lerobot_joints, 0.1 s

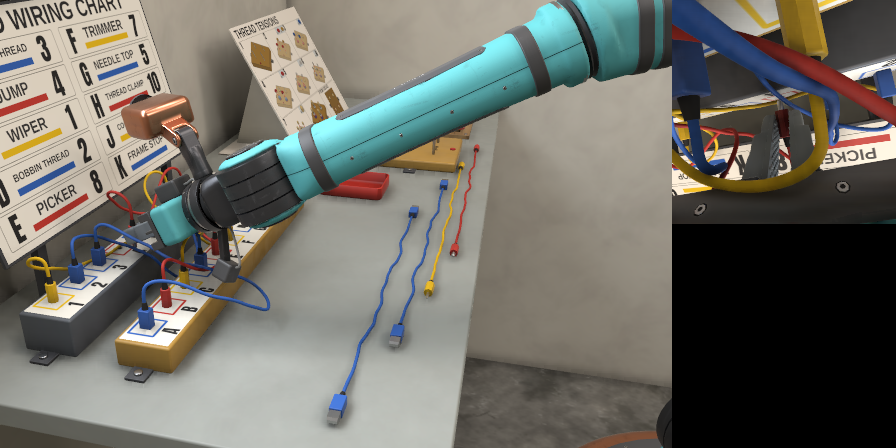R joints -18 6 110 -81 24 93, 851 161 82, 88 -14 -46, 15 99 0, 11. Base. Camera 359 843 455, 28 -87 -41, -95 -31 0
{"j1.pos": -17.8, "j2.pos": 6.1, "j3.pos": 109.8, "j4.pos": -80.9, "j5.pos": 23.8, "j6.pos": 93.3, "grip.pos": 10, "forward.pos": 0.0, "left.pos": 0.0, "turn_left.pos": 0.0}

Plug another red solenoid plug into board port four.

{"j1.pos": -17.8, "j2.pos": 6.5, "j3.pos": 109.8, "j4.pos": -81.5, "j5.pos": 23.7, "j6.pos": 94.0, "grip.pos": 0, "forward.pos": -0.1, "left.pos": 0.0, "turn_left.pos": 0.0}
